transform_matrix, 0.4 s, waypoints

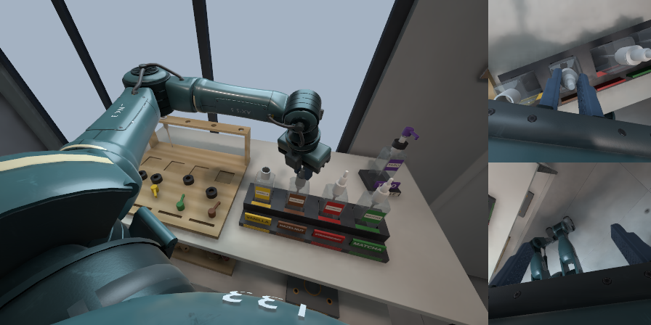R 339 -351 1151, 0 0 -100, -34 -94 0, 110. L 481 166 986, 34 -5 -94, -15 -99 0, 23. Base. Head 39 40. Camera 95 54 1334, 59 48 -65, 64 -77 0
right matrix: 0.941 -0.339 -0.001 0.339 -0.339 -0.941 -0.001 -0.351 0.000 0.001 -1.000 1.151; gripper: 0.110
left matrix: 0.928 -0.148 0.341 0.481 -0.140 -0.989 -0.048 0.166 0.345 -0.003 -0.939 0.986; gripper: 0.023
base: 0.000 0.000 0.000
head: 0.688 0.706

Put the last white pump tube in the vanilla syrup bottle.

left matrix: 0.929 -0.148 0.340 0.481 -0.139 -0.989 -0.049 0.166 0.344 -0.002 -0.939 0.993; gripper: 0.030
